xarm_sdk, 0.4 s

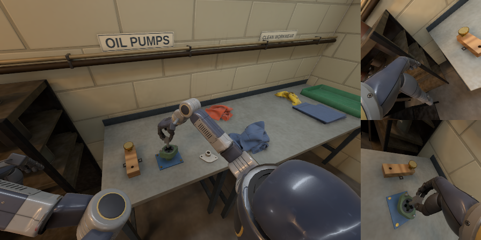R 560 -272 171, 0 0 -100, 87 49 1, 19, tips 15 28 124, 24 61 126, 7 62 125, -10 43 56, -22 41 51. L 547 208 252, 0 0 -100, -99 15 0, 96, tips 15 12 123, 21 -106 124, 4 -106 125, -13 -107 122, -28 -104 102. Base. Camera 106 -51 666, 66 -44 -60, -56 -83 0
right.set_servo_cartesian([560.4, -271.5, 170.9, 179.7, -0.1, 119.4])
right.set_gripper_position(165)
right.move_thumb(14.8, 28.2, 124.4)
right.move_index(24.3, 61.4, 126.0)
right.move_middle(6.5, 62.3, 125.3)
right.move_ring(-9.7, 43.2, 55.8)
right.move_little(-22.0, 41.3, 51.2)
left.set_servo_cartesian([547.1, 208.0, 252.3, 179.8, -0.1, -98.4])
left.set_gripper_position(850)
left.move_thumb(15.1, 12.0, 123.1)
left.move_index(21.1, -105.7, 124.2)
left.move_middle(4.0, -106.2, 125.3)
left.move_ring(-12.5, -106.9, 121.5)
left.move_little(-28.1, -104.4, 102.2)
base.move(0.0, 0.0, 0.0)

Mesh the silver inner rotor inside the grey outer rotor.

right.set_servo_cartesian([560.3, -273.1, 160.7, 180.0, -0.1, 121.7])
right.set_gripper_position(35)
right.move_thumb(16.9, 46.5, 118.6)
right.move_index(22.0, 51.4, 122.8)
right.move_middle(5.6, 54.1, 122.3)
right.move_ring(-9.8, 42.6, 56.0)
right.move_little(-21.6, 41.3, 51.3)
left.set_servo_cartesian([547.2, 208.6, 252.1, 179.8, -0.2, -98.4])
base.move(0.1, -0.1, 0.0)
